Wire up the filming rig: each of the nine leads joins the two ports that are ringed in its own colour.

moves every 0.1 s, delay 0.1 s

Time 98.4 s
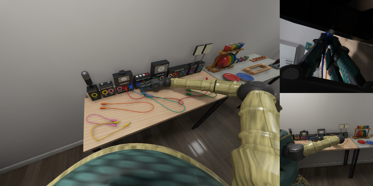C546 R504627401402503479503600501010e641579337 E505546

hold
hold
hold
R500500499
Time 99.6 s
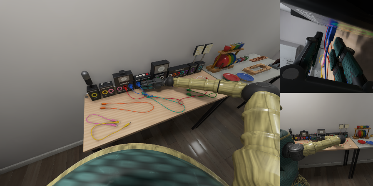C546 R510624402402503480503600501034e645578334 E505546

R508472499501500497500
R503467498501500495510
R497464497502499493500
R491465495504497490500
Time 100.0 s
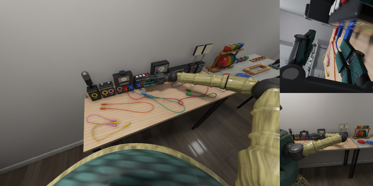C546 R513612401402508480508600503056e648570331 E505546

R483470491505495486500
R473475487507492482500
R465482484509489480500
R459488480511484478500
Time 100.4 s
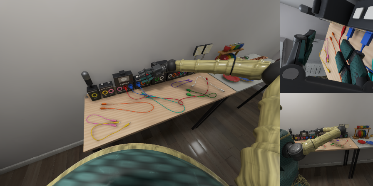C546 R504600397409532473529595513056e642549333 E505546

R454494478513480477500e438441521
R450496477516477478500
R448498476517476481500
R447498475519475483500
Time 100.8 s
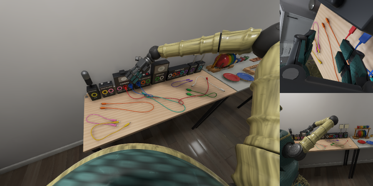C546 R485596387435565460548576544056e617522341 E505546

R446502474522473484500
R446506473523473486500
R449512475524474489500e428469496
R454520477524475492500e434476494
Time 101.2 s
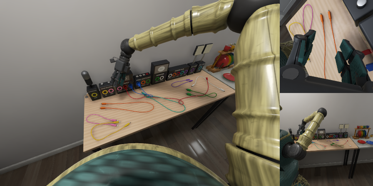C546 R462598376469589466536544582056e582503344 E505546

R461529480522478495500
R467535483520480498500
R475538487517484500500
R484537492513488501500
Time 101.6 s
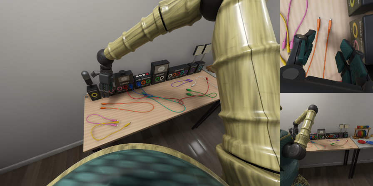C546 R445612368483598488507513599056e555495341 E505546

R491533495509492501500
R495527497506496501500
R498519498504498501500
R500511499
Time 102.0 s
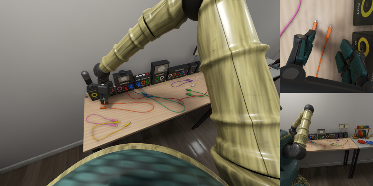C546 R441625366483599499496500600056e542494340 E505546

R500506500
hold
hold
hold
